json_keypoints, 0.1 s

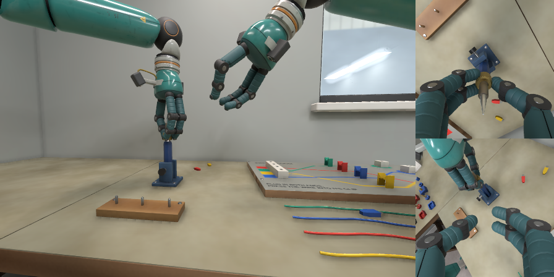R 515 19 184, 19 65 -74, 75 -58 -32, 19, tips 0 -19 146, 12 18 147, -12 17 146. L 559 155 106, 0 1 -100, 65 76 0, 12, tips 0 16 145, 12 -14 145, -12 -13 145. Base. Camera 188 11 119, 99 12 -6, 12 -99 0
{"right": {"points": [492.4, -58.3, 273.2, 500.0, 30.5, 190.5, 529.4, 7.9, 178.1], "thumb": [0.0, -18.6, 145.6], "index": [11.5, 18.0, 147.1], "middle": [-11.5, 17.2, 146.4]}, "left": {"points": [559.6, 154.0, 226.5, 569.5, 167.3, 106.6, 548.8, 143.1, 106.4], "thumb": [0.0, 15.7, 144.5], "index": [11.5, -13.9, 145.4], "middle": [-11.5, -12.6, 144.8]}, "base": [0.0, 0.0, 0.000]}

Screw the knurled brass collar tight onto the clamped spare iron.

{"right": {"points": [492.3, -58.6, 273.2, 499.8, 30.3, 190.6, 529.4, 7.5, 178.1], "thumb": [0.0, -18.7, 145.5], "index": [11.5, 18.1, 147.1], "middle": [-11.5, 16.8, 145.8]}, "left": {"points": [559.2, 151.8, 227.3, 567.4, 157.2, 107.3, 549.2, 149.1, 107.4], "thumb": [0.0, 2.4, 139.7], "index": [11.5, -5.3, 142.6], "middle": [-11.5, -5.9, 143.0]}, "base": [0.0, -0.2, 0.000]}
